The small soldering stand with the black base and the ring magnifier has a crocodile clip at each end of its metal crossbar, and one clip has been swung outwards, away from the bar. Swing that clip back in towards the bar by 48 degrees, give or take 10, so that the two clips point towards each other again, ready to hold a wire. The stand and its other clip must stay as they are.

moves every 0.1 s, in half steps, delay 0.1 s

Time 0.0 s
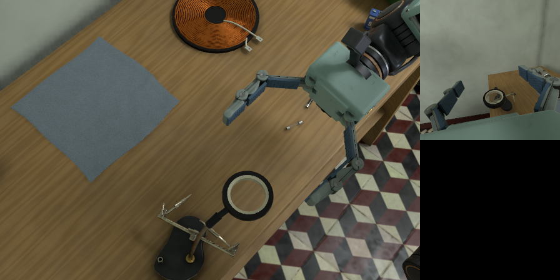C564 R518649314429507430430490571138e601572326

hold
R499500511503500495500
R494500527510502487500
R489500549516504479500
R482502568521506471500
R475510589524508465500
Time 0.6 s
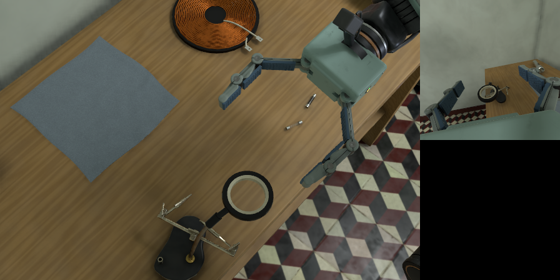C564 R515649324429525434430493571138e600568322

R466518605526512462500
R454536605522516469500
R445556597517518478500
R438578573510518487500
R433590540502516497500
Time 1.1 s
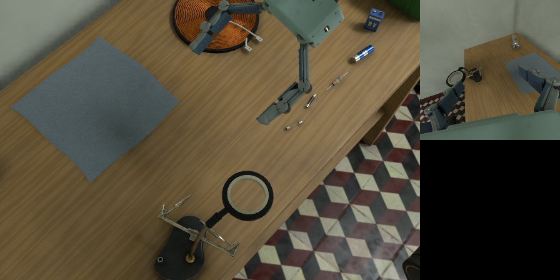C564 R502661350432553449439497579138e591576325

R435592509499512502500
R449584485498508503500
R461566471497506501500
R472548468499502497500
R484530475500500496500
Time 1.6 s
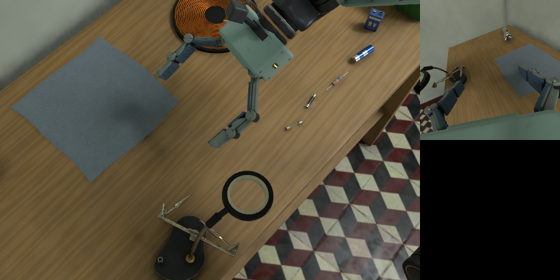C564 R489681347430552452443499582138e582589329

R491518483
R495508493
hold
R501500498
hold
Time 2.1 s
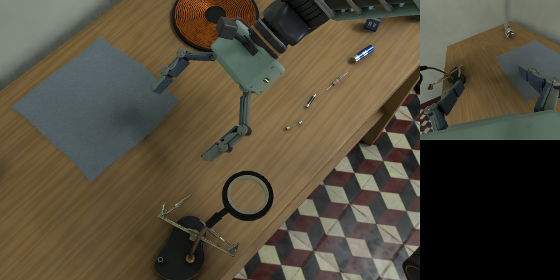C564 R488683344430553452443500582138e581589329

R500500500
R493504496
R484510491
R473518482
R462524474
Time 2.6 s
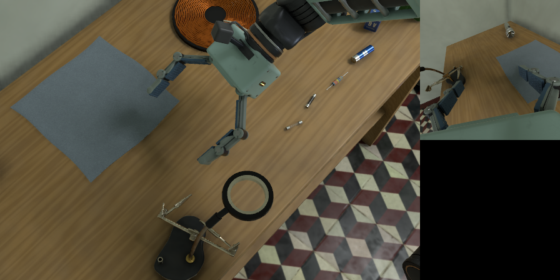C564 R485685342430553452443500582138e579591329

R461526467501502498500
R469524466
R483516470
R491512474
R501504478
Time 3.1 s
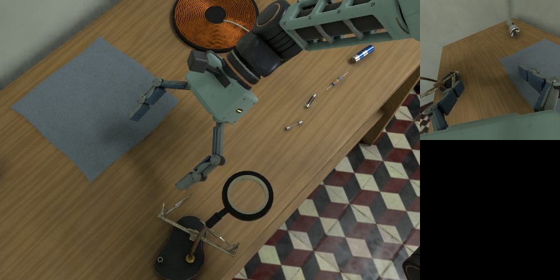C564 R478691334430553452444500583138e575593327

R507502479
R511500481
R511500481
R509500480e499488490
R506500478
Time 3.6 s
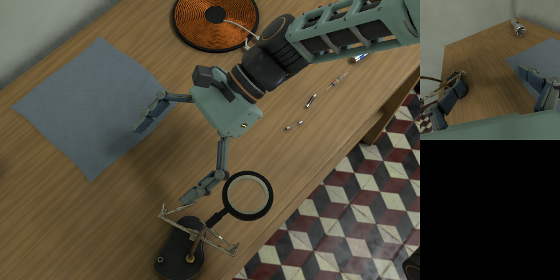C564 R480691328430553453444500583138e576590325

R503500479
R501500487
R499500493
hold
hold
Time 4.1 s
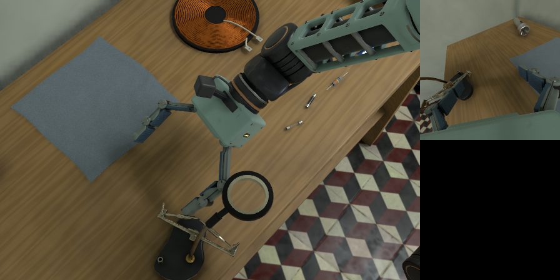C564 R480691325430553452444500583138e576588324

R501500503
R506498515
R507494532499498502500
R510486552
R514480565
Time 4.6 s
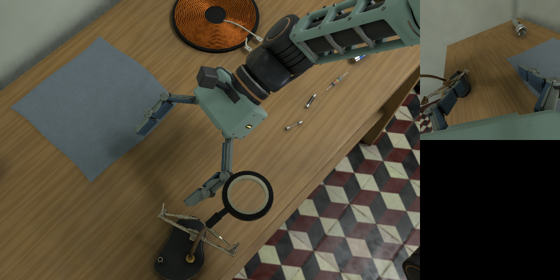C564 R482690332430553452443500582138e577590326

R519468575
R522458575
R525450565
R524448546
R521460528
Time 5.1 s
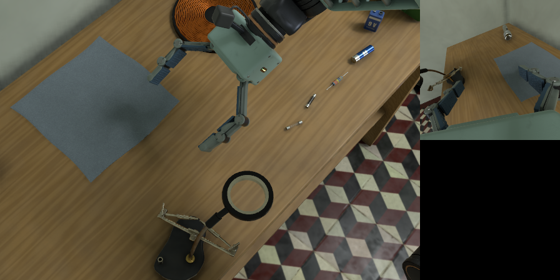C564 R488678349430553451443500582138e582589329

R514472515
R506486506500500500500
hold
R500500500
hold
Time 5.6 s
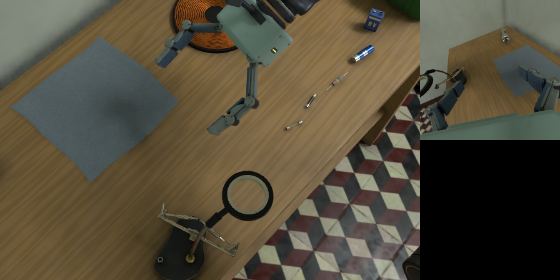C564 R490674351430553452443500582138e583587329

hold
hold
hold
hold
hold
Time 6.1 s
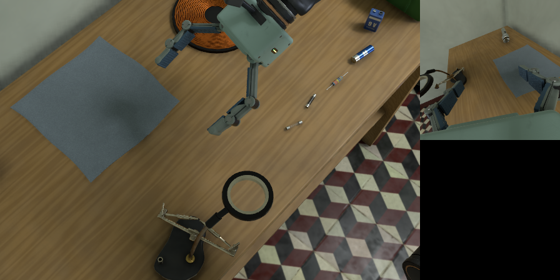C564 R490674351430553452443500582138e583587329

done
